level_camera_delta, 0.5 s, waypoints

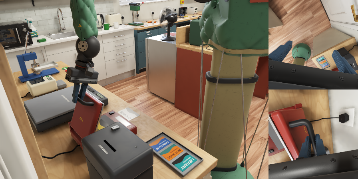R -240 372 682, -29 93 -23, -73 -37 -58, 14. L 307 120 150, 0 100 0, -99 0 12, 110. Camera 1463, -2 45 89, 100 5 0

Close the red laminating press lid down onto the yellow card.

R559529550490500515487 L501500500500500500500
